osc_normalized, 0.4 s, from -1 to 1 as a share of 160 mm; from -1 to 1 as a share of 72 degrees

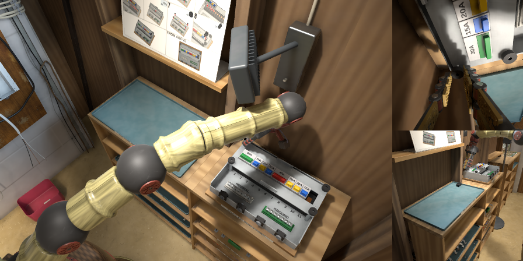R 749 -277 117, 14 38 -91, -94 34 0, 24. Base. Camera 161 -455 919, 51 35 -79, 55 -84 -1

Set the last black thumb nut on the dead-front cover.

[-0.018, -0.002, 0.002, 0.000, 0.000, 0.000, 0.80, 0.000, 0.000, 0.000]
